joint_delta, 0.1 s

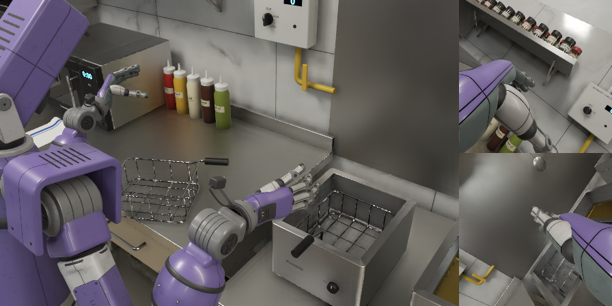R joints -5 29 56 139 63 -64 80, 358 -389 1250, 78 60 -17, 60 -80 -5, 13, tips 60 101 76, 25 120 113, 4 138 113, -17 133 108. L joints 21 1 9 130 6 -41 64, 515 221 1263, 87 -48 -5, -46 -79 -40, 96, tips 15 12 123, 21 -106 124, 4 -106 125, -13 -107 122. Torso joints 535. Camera -275 -846 1809, 63 57 -53, 65 -76 -5

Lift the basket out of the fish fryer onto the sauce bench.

R500500501500501500500487t504495503i498463494m500451500r503449500 L500500500501500499500500
